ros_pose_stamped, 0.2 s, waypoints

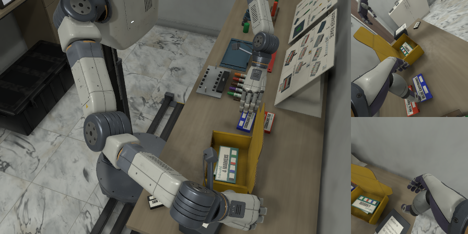R 663 -370 260, -16 51 -85, 95 31 0, 50, tips 15 15 124, 21 79 125, 4 79 125, -12 80 122, -27 82 109. L 510 110 121, 0 0 -100, -16 99 0, 92, tips 15 7 124, 21 -100 126, 4 -101 125, -12 -101 121, -28 -99 105. Base. Camera 720 -780 986, -34 58 -74, 86 51 0
right_pose: {position: {x: 0.6626, y: -0.3700, z: 0.2595}, orientation: {x: -0.566, y: -0.776, z: -0.162, w: 0.225}}
right_gripper: {position: 0.0495}
right_thumb: {thumb_x: 0.0150, thumb_y: 0.0147, thumb_z: 0.1243}
right_index: {index_x: 0.0210, index_y: 0.0793, index_z: 0.1253}
right_middle: {middle_x: 0.0041, middle_y: 0.0792, middle_z: 0.1253}
right_ring: {ring_x: -0.0124, ring_y: 0.0802, ring_z: 0.1217}
right_little: {little_x: -0.0275, little_y: 0.0821, little_z: 0.1093}
left_pose: {position: {x: 0.5099, y: 0.1101, z: 0.1210}, orientation: {x: -0.079, y: 0.997, z: 0.000, w: 0.002}}
left_gripper: {position: 0.0921}
left_thumb: {thumb_x: 0.0145, thumb_y: 0.0069, thumb_z: 0.1244}
left_index: {index_x: 0.0208, index_y: -0.0998, index_z: 0.1257}
left_middle: {middle_x: 0.0043, middle_y: -0.1006, middle_z: 0.1253}
left_ring: {ring_x: -0.0124, ring_y: -0.1009, ring_z: 0.1214}
left_little: {little_x: -0.0280, little_y: -0.0994, little_z: 0.1050}
base: {forward: 0.0000, left: 0.0000, turn_left: 0.000}

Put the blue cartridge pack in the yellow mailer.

right_pose: {position: {x: 0.6625, y: -0.3700, z: 0.2597}, orientation: {x: -0.566, y: -0.776, z: -0.162, w: 0.225}}
right_gripper: {position: 0.0501}
right_thumb: {thumb_x: 0.0152, thumb_y: 0.0141, thumb_z: 0.1244}
right_index: {index_x: 0.0209, index_y: 0.0796, index_z: 0.1253}
right_middle: {middle_x: 0.0041, middle_y: 0.0794, middle_z: 0.1254}
right_ring: {ring_x: -0.0124, ring_y: 0.0800, ring_z: 0.1217}
right_little: {little_x: -0.0277, little_y: 0.0819, little_z: 0.1090}
left_pose: {position: {x: 0.5151, y: 0.1124, z: 0.1132}, orientation: {x: -0.067, y: 0.998, z: 0.002, w: 0.002}}
left_gripper: {position: 0.0923}
left_thumb: {thumb_x: 0.0146, thumb_y: 0.0069, thumb_z: 0.1244}
left_index: {index_x: 0.0207, index_y: -0.1007, index_z: 0.1259}
left_middle: {middle_x: 0.0043, middle_y: -0.1004, middle_z: 0.1253}
left_ring: {ring_x: -0.0124, ring_y: -0.1010, ring_z: 0.1214}
left_little: {little_x: -0.0281, little_y: -0.1006, little_z: 0.1047}
base: {forward: 0.0000, left: -0.0002, turn_left: 0.000}
